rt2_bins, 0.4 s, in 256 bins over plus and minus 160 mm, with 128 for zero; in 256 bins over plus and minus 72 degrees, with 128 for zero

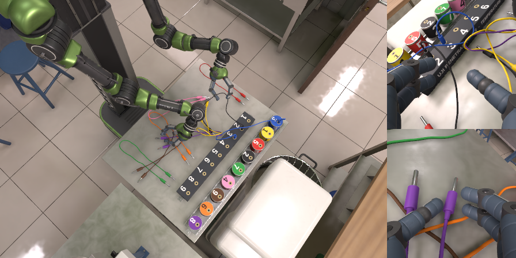R 471 -122 19, -58 -58 -57, -81 49 33, 21, tips 0 -18 145, 12 20 146, -12 20 147. L 576 194 143, 71 -53 -47, -71 -56 -43, 37, tips 0 27 145, 12 -26 146, -12 -26 146. Base. Camera 856 -362 1369, -21 26 -94, 76 65 1

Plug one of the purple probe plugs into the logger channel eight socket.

0 128 128 128 128 128 128 224 128 144 126 128 124 128 128 124 128 128 128 128 128 128 128 180 128 128 128 128 128 128 128 128 128 128 128 128
